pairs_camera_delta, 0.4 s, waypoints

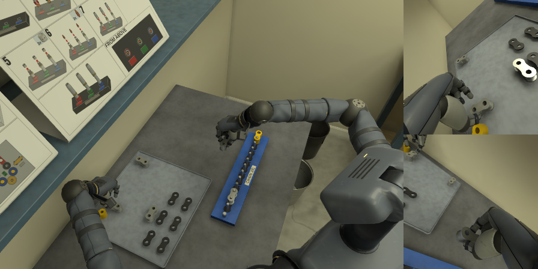R 87 31 1184, -1 68 74, -87 -37 33, 0, tips 15 39 124, 16 58 125, 7 45 63, -10 42 56, -22 42 51. L -314 229 1131, -1 67 74, -35 69 -64, 17, tips 15 -24 124, 15 -69 125, 6 -43 74, -10 -40 66, -22 -39 60. Base. Camera 1056, 1 -68 -74

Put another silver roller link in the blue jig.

R: position x=+0 y=+0 z=+0 grip=+1 thumb thumb_x=+1 thumb_y=+8 thumb_z=-3 index index_x=+1 index_y=-8 index_z=-3 middle middle_x=+0 middle_y=+0 middle_z=+0 ring ring_x=+0 ring_y=+0 ring_z=+0 little little_x=+0 little_y=+0 little_z=+0 | L: position x=+2 y=+26 z=+33 grip=+1 thumb thumb_x=+0 thumb_y=+0 thumb_z=+0 index index_x=+0 index_y=+0 index_z=+0 middle middle_x=+0 middle_y=+0 middle_z=+0 ring ring_x=+0 ring_y=+0 ring_z=+0 little little_x=+0 little_y=+0 little_z=+0 | base forward=+0 left=+0 turn_left=+0.0
